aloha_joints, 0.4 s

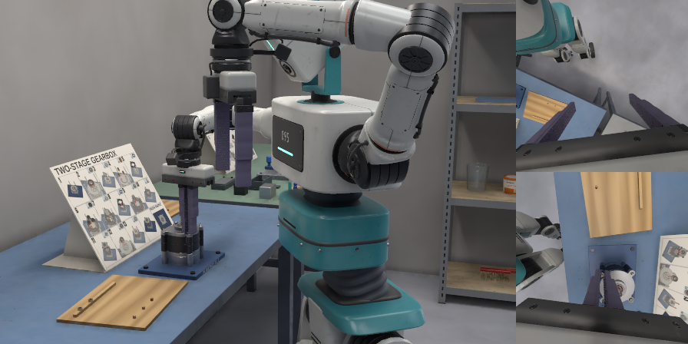R joints 94 78 -94 137 -89 90 14, 305 -294 963, 0 0 -100, 71 -71 0, 9. L joints -7 134 36 108 -40 95 -143, 337 284 1225, 0 0 -100, 0 100 0, 128. Torso joints 395. Base. Camera 610 1371 1450, -27 -94 -20, -96 28 0
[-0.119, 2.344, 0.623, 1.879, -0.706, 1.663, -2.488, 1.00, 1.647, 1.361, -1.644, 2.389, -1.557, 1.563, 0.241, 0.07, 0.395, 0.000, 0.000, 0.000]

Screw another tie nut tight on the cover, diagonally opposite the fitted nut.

[-0.120, 2.342, 0.622, 1.883, -0.708, 1.659, -2.486, 1.00, 1.654, 1.362, -1.653, 2.385, -1.559, 1.559, 1.104, 0.00, 0.397, 0.000, 0.000, 0.000]
